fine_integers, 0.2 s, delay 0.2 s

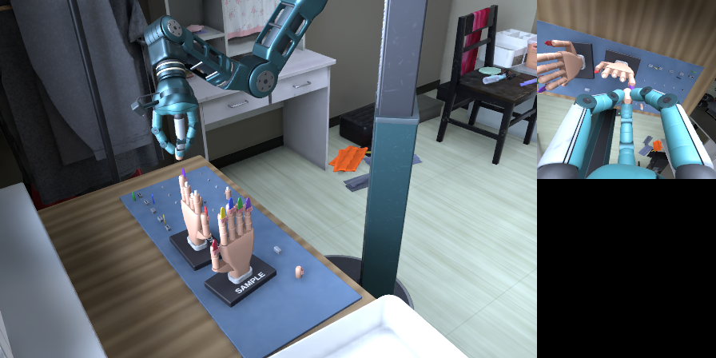R 360 399 285, 4 5 -100, 51 -86 -3, 10, tips 0 -11 152, 13 7 152, -12 7 152. Base. Camera -41 1267 783, 19 -82 -53, -98 -20 -4
35961,39914,28531,-29899,-8181,-798,980,0,-1141,15183,1274,736,15172,-1167,674,15169,0,0,0

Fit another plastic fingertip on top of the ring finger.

35136,40318,27564,-30593,-7177,51,1041,0,937,13899,-1304,-752,13296,1409,-812,13281,-10,0,-3
